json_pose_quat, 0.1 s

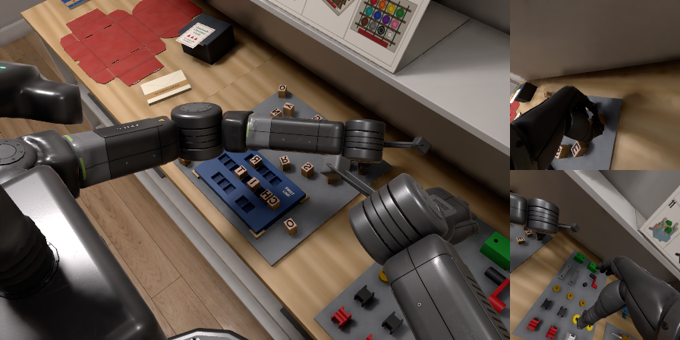R 434 -212 1032, 0 0 -100, 100 0 0, 96, tips 15 -12 123, 21 106 124, 4 106 125, -13 107 122, -28 104 102. L 617 33 817, 0 0 -100, -75 -67 0, 9, tips 15 -30 124, 15 -65 125, 6 -43 74, -10 -40 66, -21 -39 59. Base. Camera 115 -338 1612, 32 52 -79, 77 -63 -11
{"right": {"position": [0.434, -0.212, 1.032], "rotation": [0.001, -0.707, -0.707, 0.001], "gripper": 0.096, "thumb": [0.015, -0.012, 0.123], "index": [0.021, 0.106, 0.124], "middle": [0.004, 0.106, 0.125], "ring": [-0.013, 0.107, 0.122], "little": [-0.028, 0.104, 0.102]}, "left": {"position": [0.617, 0.033, 0.817], "rotation": [0.002, 0.913, -0.408, 0.000], "gripper": 0.009, "thumb": [0.015, -0.030, 0.124], "index": [0.015, -0.065, 0.125], "middle": [0.006, -0.043, 0.074], "ring": [-0.010, -0.040, 0.066], "little": [-0.021, -0.039, 0.059]}, "base": [0.000, 0.000, 0.000]}

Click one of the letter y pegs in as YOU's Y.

{"right": {"position": [0.434, -0.212, 1.031]}, "left": {"position": [0.617, 0.034, 0.819], "gripper": 0.000, "thumb": [0.015, -0.037, 0.123], "index": [0.016, -0.058, 0.124], "middle": [0.006, -0.043, 0.071], "ring": [-0.010, -0.040, 0.063], "little": [-0.020, -0.039, 0.056]}}
